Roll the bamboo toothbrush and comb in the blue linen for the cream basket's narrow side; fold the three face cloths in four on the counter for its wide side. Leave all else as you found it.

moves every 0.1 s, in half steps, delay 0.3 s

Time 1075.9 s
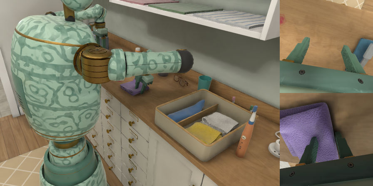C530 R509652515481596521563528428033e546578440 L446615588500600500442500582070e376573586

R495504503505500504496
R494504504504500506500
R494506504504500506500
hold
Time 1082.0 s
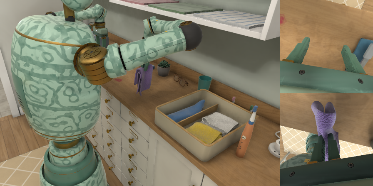C530 R514612498487599507586514450008e546550427 L446615588500600500442500582070e376573586

hold
hold
hold
hold
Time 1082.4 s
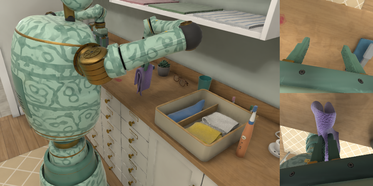C530 R514612498487599507586514450008e546550427 L446615588500600500442500582070e376573586

hold
R506498487501492498500
R511494474501484498500
R514492464499482497500
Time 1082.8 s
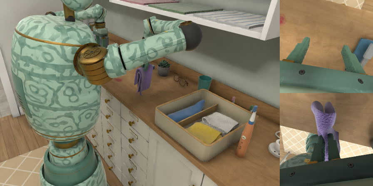C530 R514612498487599507586514450008e546550427 L446615588500600500442500582070e376573586

R514492463499480497500
R514492463498478499500
R517492459498478499500
R517492453499476497500
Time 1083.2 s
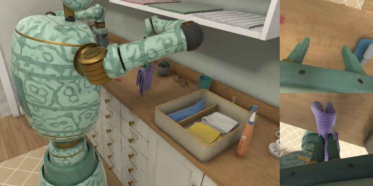C530 R516611492488599505591513460008e547549420 L446615588500600500442500582070e376573586

R517492449499474497500
R518494445499472497500
R522496440499472497500
R522498433499472497500e488492433
